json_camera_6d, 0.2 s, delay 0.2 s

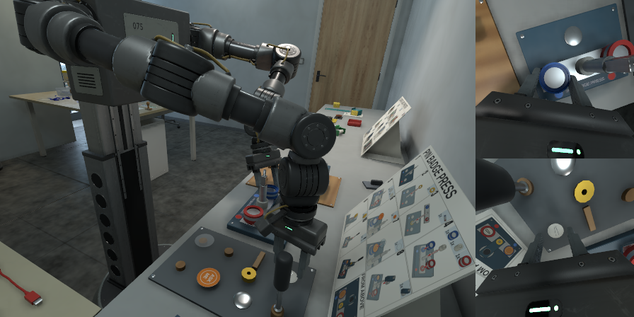R 110 224 532, -3 92 38, -75 -28 61, 46. L 104 98 815, 20 98 3, -84 18 -52, 56. Base. Camera 451, 3 -92 -38
{"right": {"position": [0.110, 0.224, 0.532], "rotation": [-0.665, 0.267, -0.697, -0.746, -0.275, 0.606], "gripper": 0.046}, "left": {"position": [0.104, 0.098, 0.815], "rotation": [0.512, -0.077, -0.855, -0.836, 0.184, -0.517], "gripper": 0.056}, "base": [0.000, 0.000, 0.000]}

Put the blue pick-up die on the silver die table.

{"right": {"position": [0.110, 0.237, 0.537], "rotation": [-0.665, 0.267, -0.697, -0.746, -0.275, 0.606], "gripper": 0.046}, "left": {"position": [0.104, 0.102, 0.816], "rotation": [0.512, -0.074, -0.856, -0.836, 0.186, -0.517], "gripper": 0.053}, "base": [0.000, 0.000, 0.000]}
